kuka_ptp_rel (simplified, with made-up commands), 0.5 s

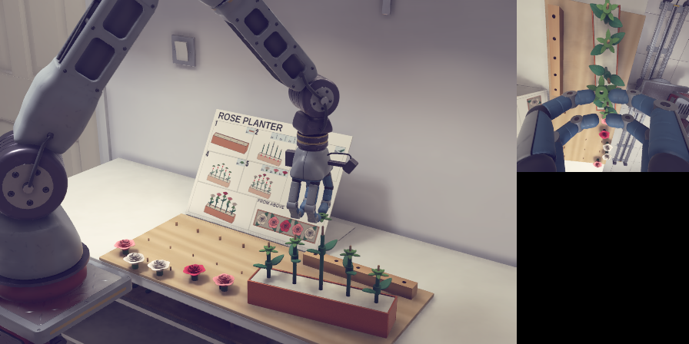R joints 36 30 110 0 40 134, 654 -302 215, 0 0 -100, -98 -19 0, 16, tips 19 -17 131, 18 15 131, -18 11 129, -18 -13 129. Torso joints 499. Base. Camera -416 -927 802, 76 53 -37, 57 -82 0

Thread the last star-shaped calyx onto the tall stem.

PTP_REL {A1 0.89, A2 0.33, A3 1.25, A4 -1.39, A5 -2.67, A6 0.25}
GRIP(1.8)
